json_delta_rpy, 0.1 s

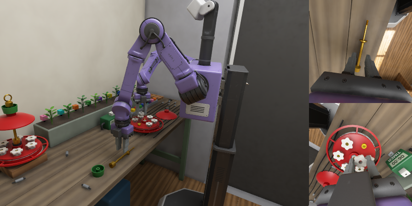R 380 17 920, 0 -1 -100, 81 59 0, 36. L 355 331 860, 0 0 -100, -98 20 0, 28. Base. Camera -5 1071 1381, 26 -91 -33, -95 -30 5

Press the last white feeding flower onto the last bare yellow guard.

{"right": {"position": {"x": -0.1, "y": 1.2, "z": -8.8}, "rotation": {"roll": 0.0, "pitch": 0.1, "yaw": -0.3}, "grip": 0.28}}
